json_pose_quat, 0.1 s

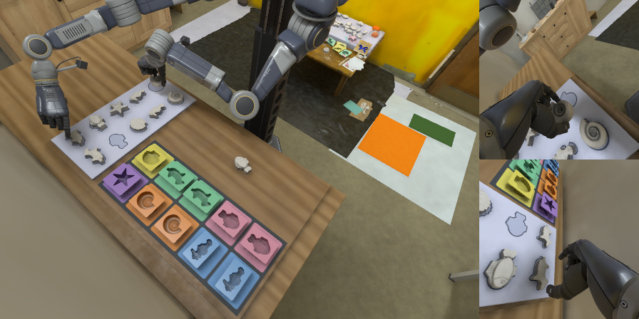R 725 -259 94, 23 -10 -97, 41 91 0, 41, tips 15 8 124, 15 85 126, 6 43 74, -10 41 66, -22 39 59. L 374 -200 104, 0 1 -100, 20 98 1, 28, tips 14 -17 124, 15 -75 126, 7 -45 64, -10 -42 57, -22 -41 52. Base. Camera 819 495 783, -45 -29 -84, -62 78 6
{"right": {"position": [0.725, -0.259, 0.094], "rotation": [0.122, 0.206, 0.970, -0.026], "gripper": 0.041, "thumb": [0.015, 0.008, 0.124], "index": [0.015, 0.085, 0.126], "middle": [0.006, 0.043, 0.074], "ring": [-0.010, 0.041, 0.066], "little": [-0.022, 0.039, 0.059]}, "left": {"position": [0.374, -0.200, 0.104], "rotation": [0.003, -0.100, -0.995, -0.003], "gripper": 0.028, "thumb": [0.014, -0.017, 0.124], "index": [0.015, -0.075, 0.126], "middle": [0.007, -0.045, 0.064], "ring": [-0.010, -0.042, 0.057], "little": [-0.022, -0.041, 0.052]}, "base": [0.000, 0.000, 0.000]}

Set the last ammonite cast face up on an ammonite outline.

{"right": {"gripper": 0.040, "ring": [-0.010, 0.041, 0.065], "little": [-0.021, 0.039, 0.059]}, "left": {"position": [0.365, -0.230, 0.099], "rotation": [0.002, -0.177, -0.984, 0.001], "gripper": 0.012, "thumb": [0.014, -0.025, 0.123], "index": [0.016, -0.067, 0.125], "ring": [-0.010, -0.042, 0.058], "little": [-0.021, -0.040, 0.053]}}
